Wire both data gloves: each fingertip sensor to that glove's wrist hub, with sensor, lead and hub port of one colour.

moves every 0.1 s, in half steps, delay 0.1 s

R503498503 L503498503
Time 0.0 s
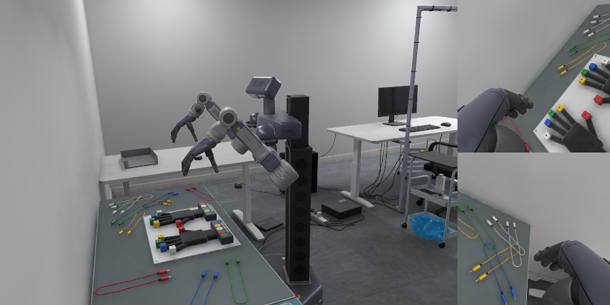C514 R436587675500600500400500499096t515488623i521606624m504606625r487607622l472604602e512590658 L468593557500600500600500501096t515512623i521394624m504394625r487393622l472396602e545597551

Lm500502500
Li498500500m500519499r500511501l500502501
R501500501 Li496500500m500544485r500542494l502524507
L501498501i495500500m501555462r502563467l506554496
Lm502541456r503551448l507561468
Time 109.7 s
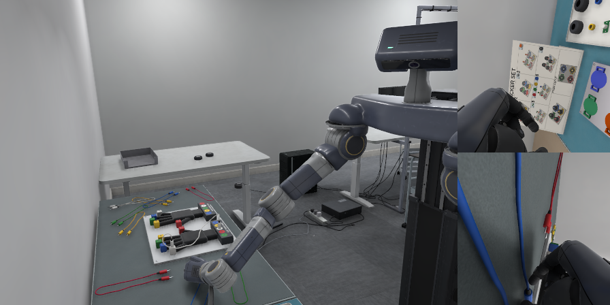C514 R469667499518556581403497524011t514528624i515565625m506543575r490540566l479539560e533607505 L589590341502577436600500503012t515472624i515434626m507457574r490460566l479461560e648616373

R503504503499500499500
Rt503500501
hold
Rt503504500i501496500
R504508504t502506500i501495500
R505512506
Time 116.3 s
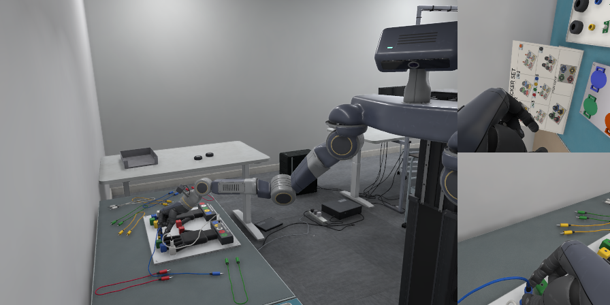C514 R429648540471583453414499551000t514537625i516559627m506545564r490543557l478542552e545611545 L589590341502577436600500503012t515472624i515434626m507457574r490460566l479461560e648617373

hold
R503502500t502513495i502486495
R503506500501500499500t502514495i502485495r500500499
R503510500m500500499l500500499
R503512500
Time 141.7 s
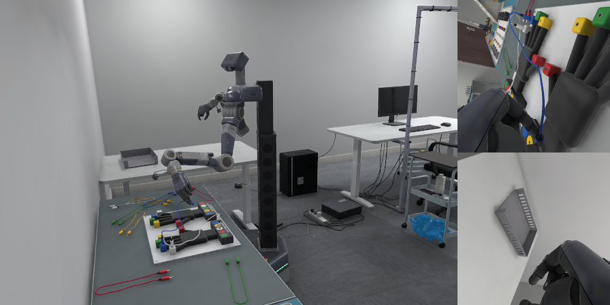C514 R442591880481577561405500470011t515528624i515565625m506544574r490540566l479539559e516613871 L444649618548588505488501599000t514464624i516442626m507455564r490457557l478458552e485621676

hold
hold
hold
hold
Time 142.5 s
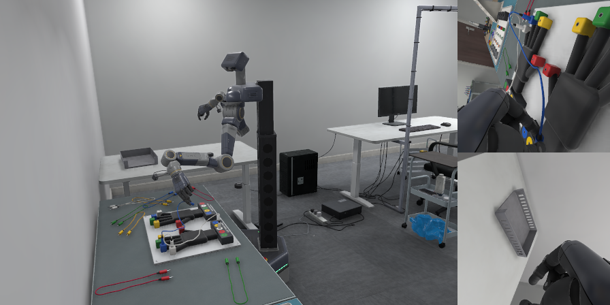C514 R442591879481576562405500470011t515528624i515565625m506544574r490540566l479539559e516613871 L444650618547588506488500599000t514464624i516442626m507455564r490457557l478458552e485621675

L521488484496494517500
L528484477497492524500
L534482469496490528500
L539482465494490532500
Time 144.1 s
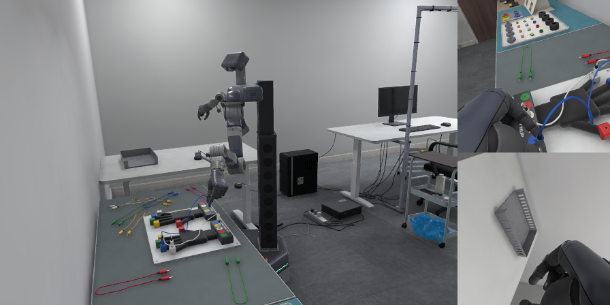C514 R442591879481576562405500470011t515528624i515565625m506544574r490540566l479539559e516613871 L472637586460590481457500590000t514464624i516442626m507455564r490457557l478458552e503628686

L531524475486490526500e494512529
L524544481489492521500
L513548488492494512500t501491498
L504542496
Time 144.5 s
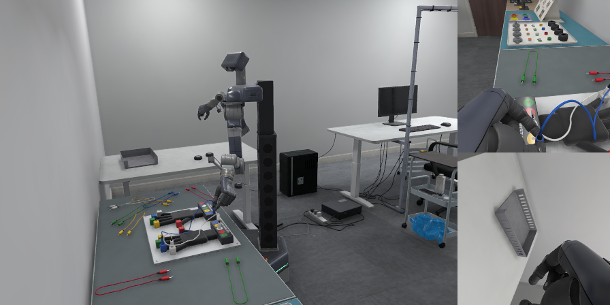C514 R443591879481576562405500470011t515528624i515565625m506544574r490540566l479539559e516613871 L478643581447579470451500587000t514464624i516442626m507455564r490457557l478458552e502631691

L501524501
hold
hold
hold
L500500500
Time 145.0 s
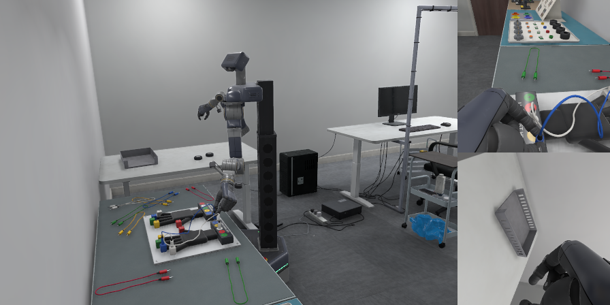C514 R442591879481576562405500470011t515528624i515565625m506544574r490540566l479539559e516613871 L478647580446578469450500587000t514464625i516442626m507455564r490457557l478458552e502631694

hold
L501500501503500500500
L504500502507500502500
L506502500507500502500
L506502500504500502500
hold
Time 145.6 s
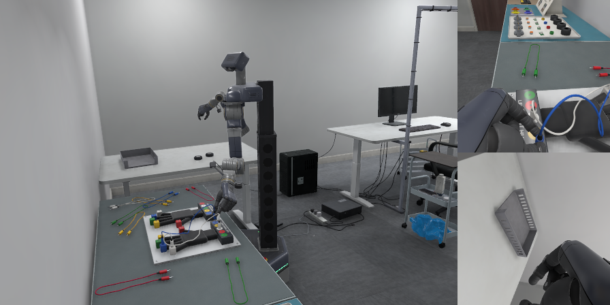C514 R442591879481576562405500470011t515528624i515565625m506544574r490540566l479539559e516613871 L478648581446579472450497587000t514464625i516442626m507455564r490457557l478458552e502631693

L501500501501500501500
hold
hold
hold
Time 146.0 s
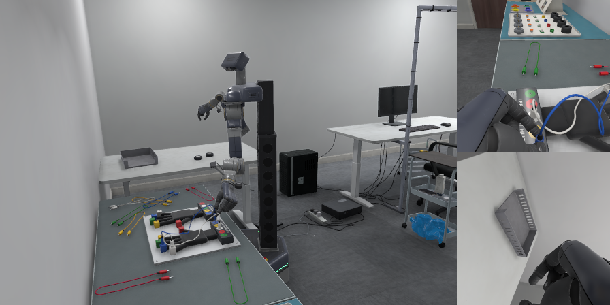C514 R443591879481576562405500470011t515528624i515565625m506544574r490540566l479539559e516613871 L478648581445579473450495587000t514464625i516442626m507455564r490457557l478458552e502631692

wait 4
L501504501t502488496i502512496l501500500
L501510501t502487496r500500499
L501512501m500500499
L500512500i502513496l500500499
L501514501
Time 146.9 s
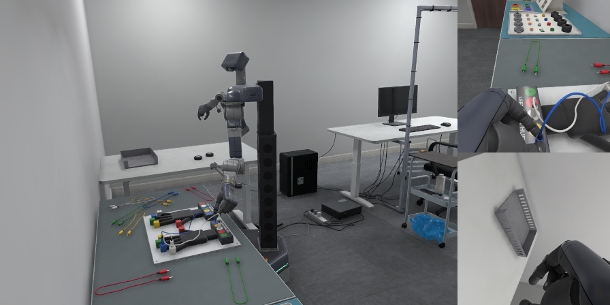C514 R443591879481576562405500470011t515528624i515565625m506544574r490540566l479539559e516613871 L478650581445579473450495587000t515464625i516442626m507455564r490457557l478458552e502631693

L501516501503500500500t501485495i502515495
L501516501t501482493i503517493
L500510500t501480493i503519492
L499504501t501478491i503522490
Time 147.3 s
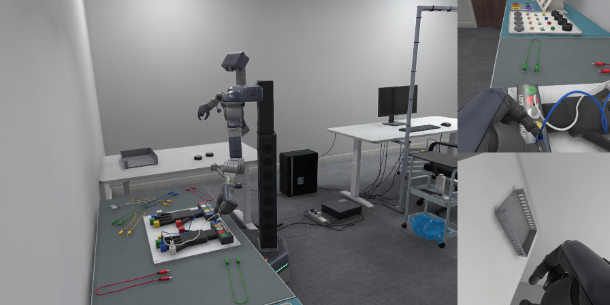C514 R443591880481576562405500470011t515528624i515565625m506544574r490540566l479539559e516613871 L478651581445579473450495587000t515464625i516443626m507455563r490457556l478458551e502631693

L499498501500500500500t502476490i503524489
L499498499t503475490
Lt503478492i503521491
Lt503485495i503514495r500499499
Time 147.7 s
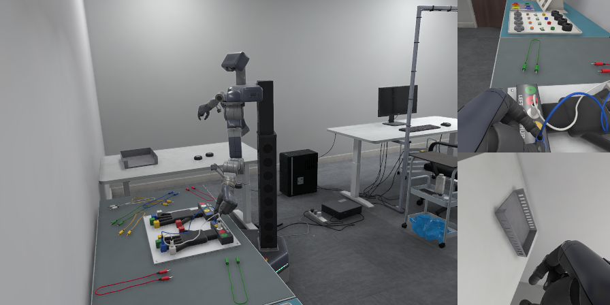C514 R443591879481576562405500470011t515528624i515565625m506544574r490540566l479539559e516613871 L478651581445579473450495587000t514463624i516443626m507455563r490457556l478458551e502631693

Lt503488496i502512496
Lt502488496
Lt501492497i500508497
Lt500498499i501502499
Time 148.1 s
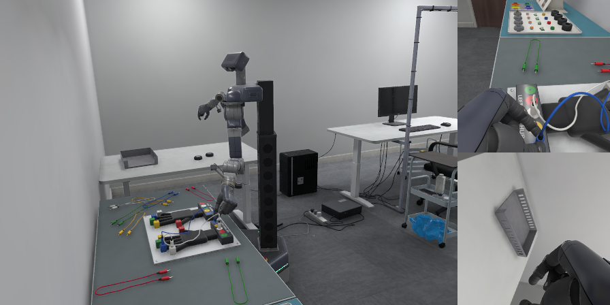C514 R443591879481576562405500470011t515528624i515565625m506544574r490540566l479539559e516613871 L478651581445579473450495587000t514464625i517443626m507455563r490457556l478458551e502631693

L501502501t500501500i501499500
L501500501t500502500i501498500
L500498500500500497500t500503500i500497500
L497492497502500490500t500504500i500496500m500500501r500501501l500500501
L495486497502500485500t501503500i499497500m500501505r500500503l500501504
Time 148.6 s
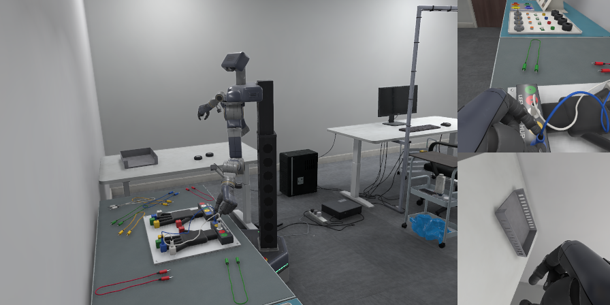C514 R443591879481576562405500470011t515528624i515565625m506544574r490540566l479539559e516613871 L478651581445579473450495587004t514466625i517440626m507455563r490457556l478458551e502631693

L496484498501502483500m500502507r500501504l500501503
L499488499501502486500t501500500i499500499m500501507r500502507l501502505
L499496499i499501499m500500503l500500503
L500502500m500500502r499500503l500500503
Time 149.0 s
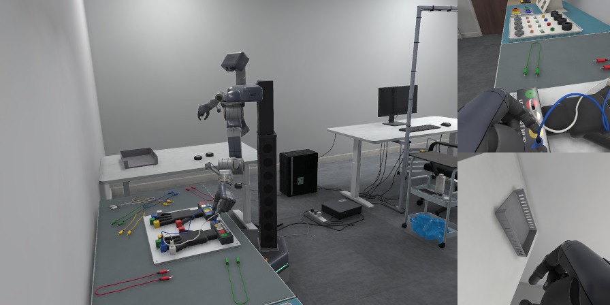C514 R442591879481576562405500470011t515528624i515565625m506544574r490540566l479539559e516613871 L477649580455585475451500587007t515469625i517437626m507457570r490458560l478460555e501630690

Lm500500502r500500502l500500502
Lr500500502
Lm499500502r500501502
Lm499500502l501500501
Lt500494500i500504500l501501502
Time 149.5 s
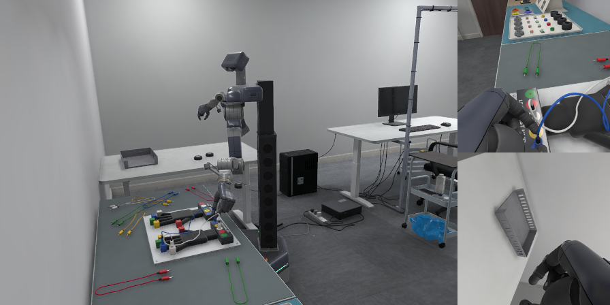C514 R442591879481576562405500470011t515528624i515565625m506544574r490540566l479539559e516613871 L477649580455586475451500587006t515469625i516438625m506457573r490459565l478460558e501630690

L501498501l501501501
L501496501t500494500i500504500
Lt500494500i500504500
Li500504500
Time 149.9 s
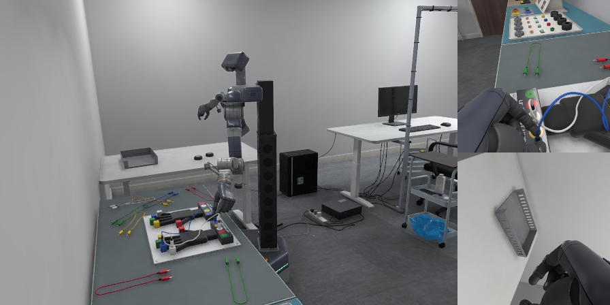C514 R442591879481576562405500470011t515528624i515565625m506544574r490540566l479539559e516613871 L477649581455586475451500587000t515463625i516442625m506457574r490460566l479461559e501630690

Lt500498499i500501500
L503502500t501491497i502508497m500500499r500500499l500500499
L503508500t502484494i503515494m501500497r500500497l500500497
L503514500t502480492i503519492
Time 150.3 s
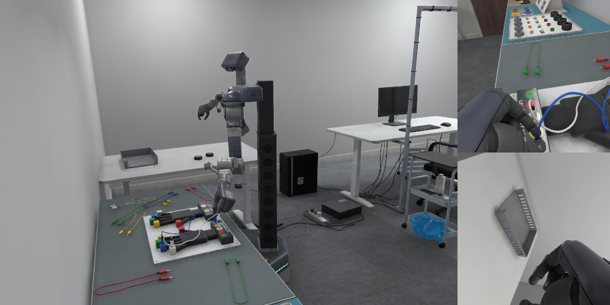C514 R442591879481576562405500470011t515528624i515565625m506544574r490540566l479539559e516613871 L477649580455586475451500587000t515461625i517444625m506457574r490460565l479461559e501630690

L503520503503500500500t501478491i503520491m500500497r500500497l501499497
L504526504t501478491i504521491m500500497r500500497l501499498
L504530504506500497500m500500497l501499498
L503532503m500500497r500500497l500500498
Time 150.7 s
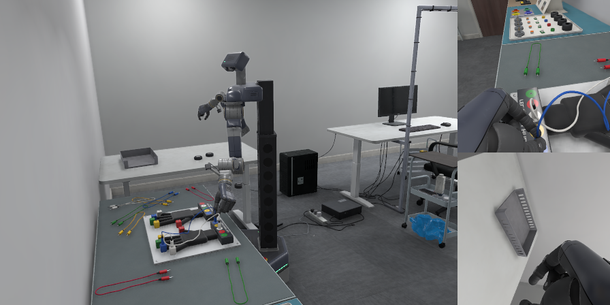C514 R443591880481577561405500470011t515528624i515565625m506544574r490540566l479539559e516613871 L478649581455585474451500587000t517460624i516444625m506457570r490460561l479460555e501630691

L500532503m500500497l500500498
L500532503507500499500m500500497r500499497l500500498
hold
Lm500500497r500499498l500499498
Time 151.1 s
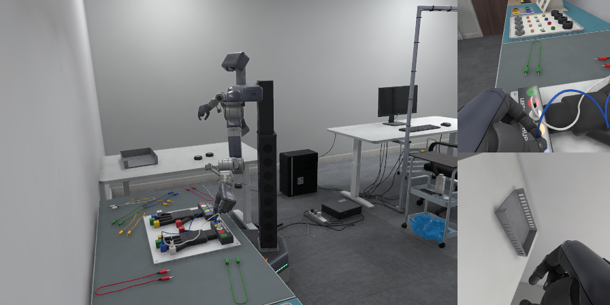C514 R443591880481577561405500470011t515528624i515565625m506544574r490540566l479539559e516613871 L478650581455586475451500587000t518461625i516445625m507456566r490459558l479460553e501630691

hold
hold
L499516501503500500500t500477490m500499499r499499499l500499499
L499506499501500499500
L499500499500500500500
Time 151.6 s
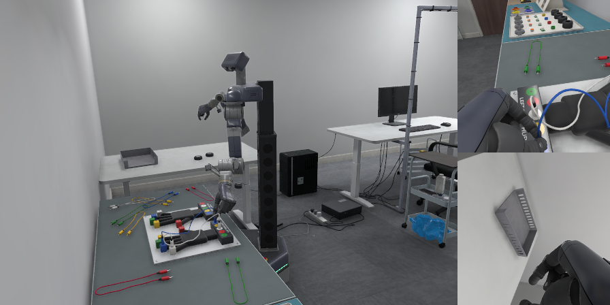C514 R443591880481577561405500470011t515528624i515565625m506544574r490540566l479539559e516613871 L478651581455586475451500587000t518461625i516445625m507456564r490459557l478459551e501630691

L499496499
hold
hold
hold
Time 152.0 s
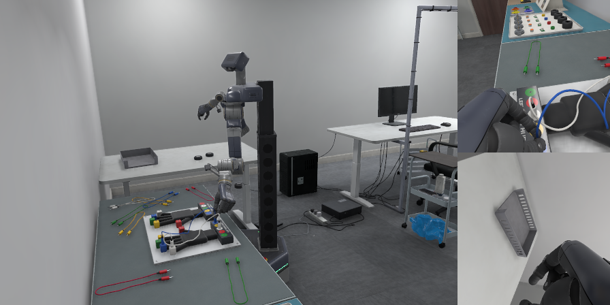C514 R442591879481576562405500470011t515528624i515565625m506544574r490540566l479539559e516613871 L477650581455586475451500587000t516460624i516445625m507455563r490458556l478458551e501631691

hold
hold
L501496499
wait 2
Lt502480492i504518492r500499500l500500501
L503496500t500493496i501507496m500500502r500500503l501501503
Lt500507500i497494500m500501509r500502508l501502507
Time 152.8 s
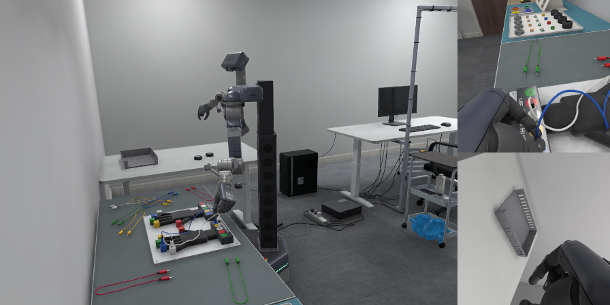C514 R442591879481576562405500470011t515528624i515565625m506544574r490540566l479539559e516613871 L477650580455586475451499587000t516460624i517445625m507455563r490458556l478458551e501630690

Lt501513501i493482504m500500508l501503506
Lt501515501i496481503m500500506r500501503l500501505
Lt500508501i497489501m499500504r500500502l500501503
Li499497500m499500502r500500502
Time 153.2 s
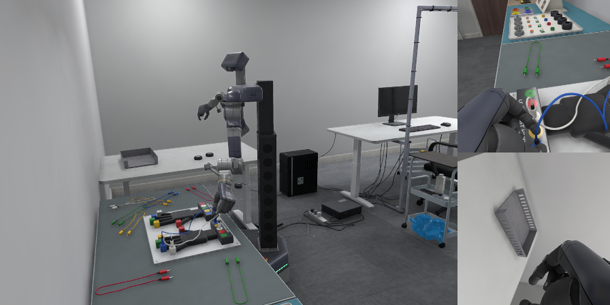C514 R442591879481576562405500470011t515528624i515565625m506544574r490540566l479539559e516613871 L478650580455586475451500587008t515469624i516437625m507456571r490460563l478461558e501630690

Li500501500m500500502l501500501
L503494503t500499500i500502500r500500502
L510484505
L516470509501500499500
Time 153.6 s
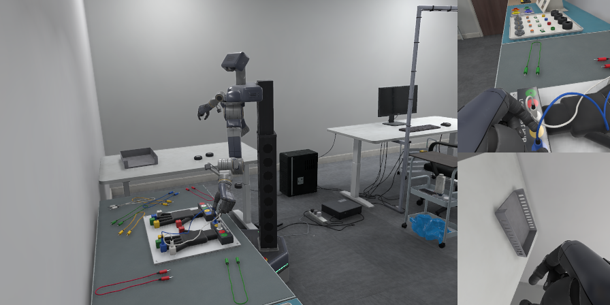C514 R442591879481576562405500470011t515528624i515565625m506544574r490540566l479539559e516613871 L478649581455586475451500587012t515472625i515434625m506456574r490460565l479461560e501630690

L517456517502502496500
L509456519503506492500
L495472521508508488500
L489486515506506489500
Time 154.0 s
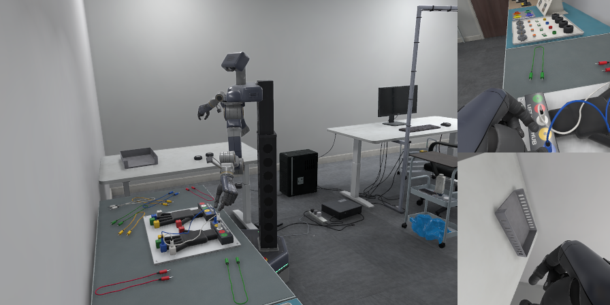C514 R443591879481576562405500470011t515528624i515565625m506544574r490540566l479539559e516613871 L481641584457587477452500588011t515472625i515435625m507456574r490460566l479461560e501630690

L495494507503504495500
L499498501
hold
hold
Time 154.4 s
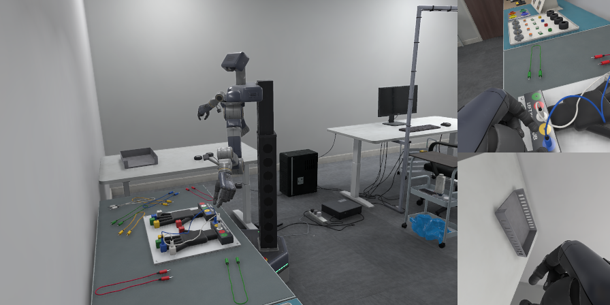C514 R442591879481576562405500470011t515528624i515565625m506544574r490540566l479539559e516613871 L479639586461590481455500589011t515472625i515435625m507456574r490460566l479461560e501630688

hold
L501500501
L501502501
hold
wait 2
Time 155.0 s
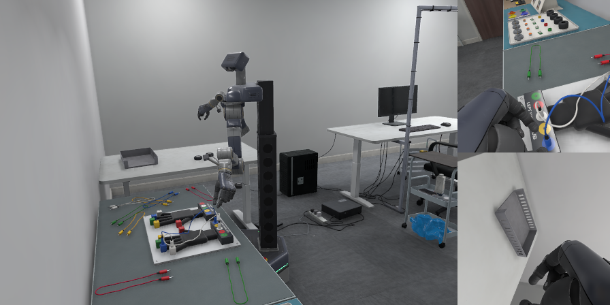C514 R442591879481576562405500470011t515528624i515565625m506544574r490540566l479539559e516613871 L479640586461590481455500589011t515472625i515435625m507456574r490460566l479461560e501630688

B501496500
B506485500
B511471500
B516459500
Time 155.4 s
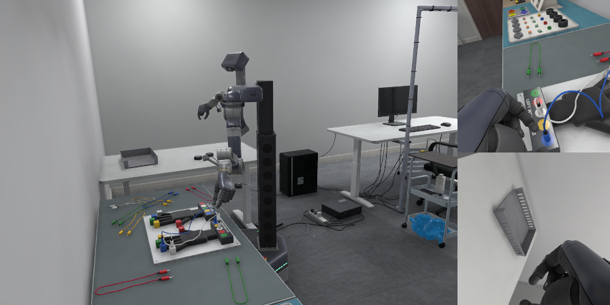C514 R442590880481576562405500470011t515528624i515565625m506544574r490540566l479539559e515613873 L479641587461590481455499589011t515472625i515435625m507456574r490460566l479461560e500630691

B518452500
B518452500
B515460500
B511472500
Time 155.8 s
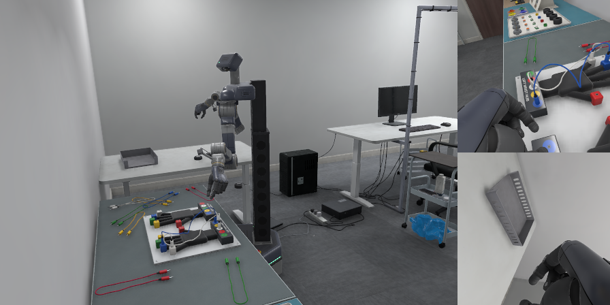C514 R433592905481577561405500470011t515528624i515565625m506544574r490540566l479539559e508613893 L470639612461590480455500589011t515472625i515435625m507456574r490460566l479461560e493630711

B505488500
hold
hold
hold
